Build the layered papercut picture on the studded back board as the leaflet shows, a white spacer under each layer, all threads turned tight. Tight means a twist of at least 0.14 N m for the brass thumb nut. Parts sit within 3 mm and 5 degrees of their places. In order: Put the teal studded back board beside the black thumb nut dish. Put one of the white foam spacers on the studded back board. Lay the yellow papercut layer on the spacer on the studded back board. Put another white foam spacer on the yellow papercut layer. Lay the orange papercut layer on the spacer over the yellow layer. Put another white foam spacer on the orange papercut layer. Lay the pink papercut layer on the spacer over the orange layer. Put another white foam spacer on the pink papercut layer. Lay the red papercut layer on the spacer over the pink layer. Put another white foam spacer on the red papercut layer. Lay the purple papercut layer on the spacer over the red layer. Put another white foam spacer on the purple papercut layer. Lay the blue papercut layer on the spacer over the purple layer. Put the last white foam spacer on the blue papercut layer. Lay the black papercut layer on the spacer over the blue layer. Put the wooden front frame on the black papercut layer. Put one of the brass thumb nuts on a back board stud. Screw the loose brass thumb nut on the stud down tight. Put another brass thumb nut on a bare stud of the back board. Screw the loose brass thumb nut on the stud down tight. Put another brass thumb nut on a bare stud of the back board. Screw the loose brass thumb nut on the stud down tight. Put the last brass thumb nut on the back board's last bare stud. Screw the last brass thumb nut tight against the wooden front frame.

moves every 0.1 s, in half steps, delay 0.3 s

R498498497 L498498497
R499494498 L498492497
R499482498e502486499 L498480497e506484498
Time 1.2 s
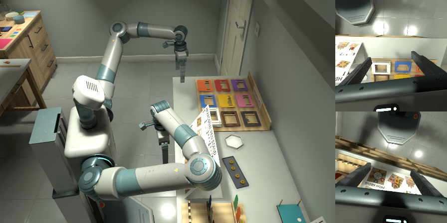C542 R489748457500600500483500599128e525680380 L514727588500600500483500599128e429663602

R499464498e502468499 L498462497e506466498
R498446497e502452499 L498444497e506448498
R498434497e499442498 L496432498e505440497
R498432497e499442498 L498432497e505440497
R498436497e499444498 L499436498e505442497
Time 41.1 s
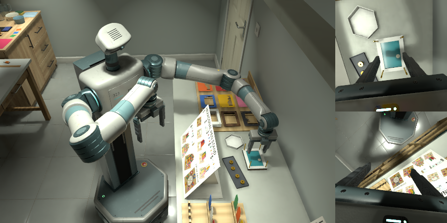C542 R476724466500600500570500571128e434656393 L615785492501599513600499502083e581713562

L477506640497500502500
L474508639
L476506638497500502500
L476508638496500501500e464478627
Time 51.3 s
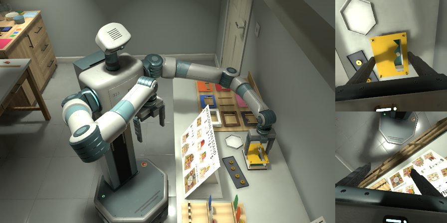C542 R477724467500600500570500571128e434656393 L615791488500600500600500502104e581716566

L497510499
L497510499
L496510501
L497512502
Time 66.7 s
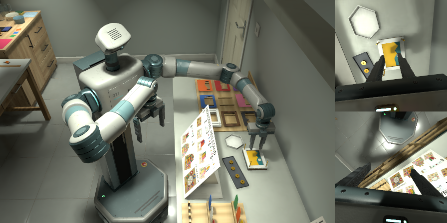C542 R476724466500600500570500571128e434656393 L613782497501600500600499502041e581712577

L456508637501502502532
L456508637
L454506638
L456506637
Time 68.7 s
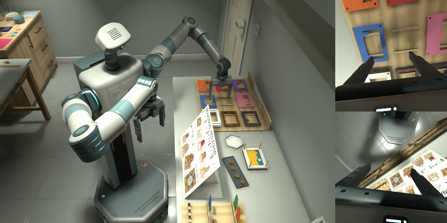C542 R477724467500600500570500571128e434656393 L580788608500600500600500501113e528682660

L456504637e424478523
L457504636e428488521
L457508636e431494519
L458512633e439500516
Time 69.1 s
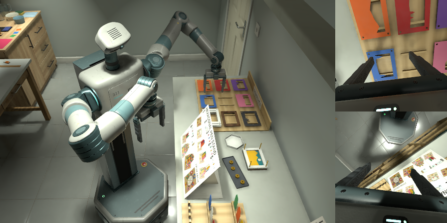C542 R477724467500600500570500571128e434656393 L573790631500600500600500500113e514675666

L465520614e456506512
L473530582e479518509
L484530549
L490522521
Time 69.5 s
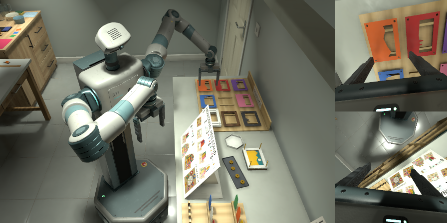C542 R477724467500600500570500571128e434657393 L567792653500600499600500500113e501673669

L496508508
hold
hold
L493506500
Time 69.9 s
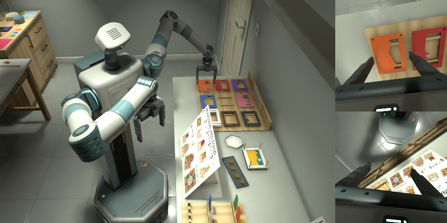C542 R477724467500600500570500571128e434657393 L564797662500600500600500500113e498676671

L490514499
L490520499
L493520500
L496514501
hold
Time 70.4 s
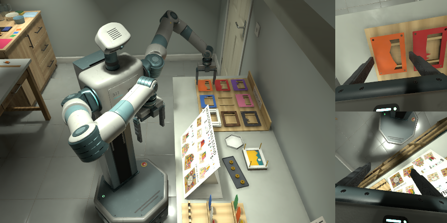C542 R477724467500600500570500571128e434657393 L563798662500600500600500500113e498676671

L497500499
hold
L497498499500500500488
hold
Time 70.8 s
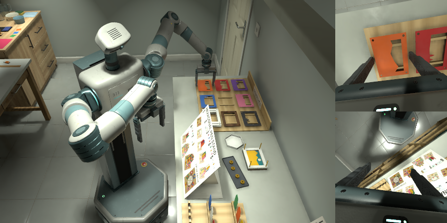C542 R477724467500600500570500571128e434657393 L563801662500600500600500500113e499677671

hold
hold
L497488499500500500496
L497474499
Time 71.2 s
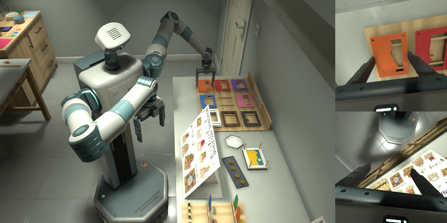C542 R477724467500600500570500571128e434657393 L563801662500600500600500500104e499677671

L497462499
L497456499
L498462501
L498476501
hold
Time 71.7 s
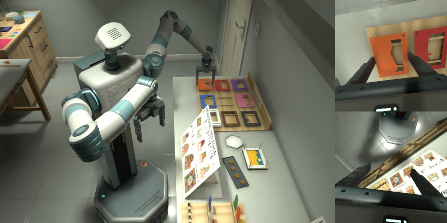C542 R477724467500600500570500571128e434657393 L563796661500600500600500500104e497675671

hold
hold
L503496479
L511494455
L521492419e539500491
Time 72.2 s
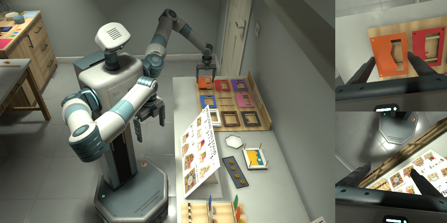C542 R477724467500600500570500571128e434657393 L563793662500600500600500500104e496673671

L528490393e552504488
L535490374e564510484
L536490366e573516481
L537490363e577520478
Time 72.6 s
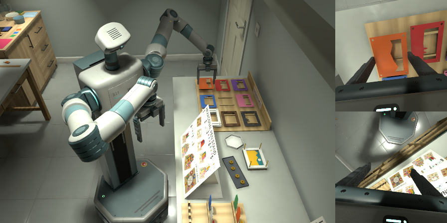C542 R476724467500600500570500571128e434657393 L565793653500600500600500501104e501673669

L537488363e580526476
L537488363e584530471
L537488363e588536466
L537490363e590542462
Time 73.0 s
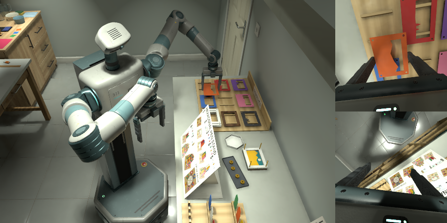C542 R477724466500600500570500571128e434656393 L571791634500600501600500501104e510675667

L537488363e593546456
L537488363e596550449
L537488363e594554446
L537488363499498498500
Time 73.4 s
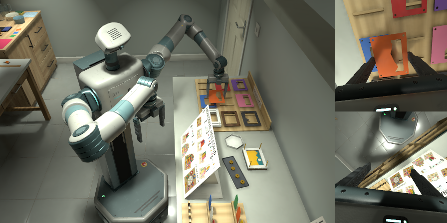C542 R477724467500600500570500571128e434656393 L578790609500600500600500500104e528682660

L537488363
L538490365
L538490365
L537488363
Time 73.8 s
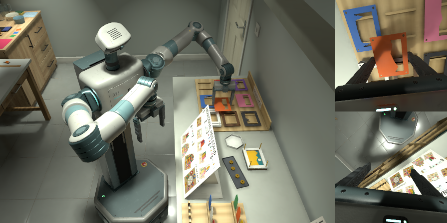C542 R477724467500600500570500571128e434656393 L585788586500600500600500501104e543691651

L537488363
L537488363
L537490363
L537488363e571538379
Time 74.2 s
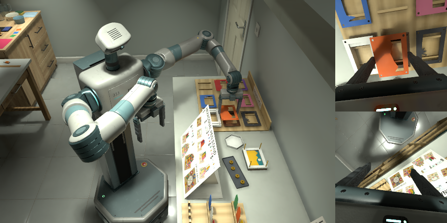C542 R477724467500600500570500571128e434656393 L591787567500600500600500501104e555698640

L537488363
L537488363
L535490364
L535492364
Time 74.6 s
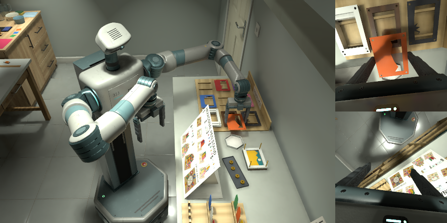C542 R477724467500600500570500571128e434656393 L599786541500600500600500501104e570707617

L538492365
L538492365
L538492365499498498500e524510358
L536496366e517504358
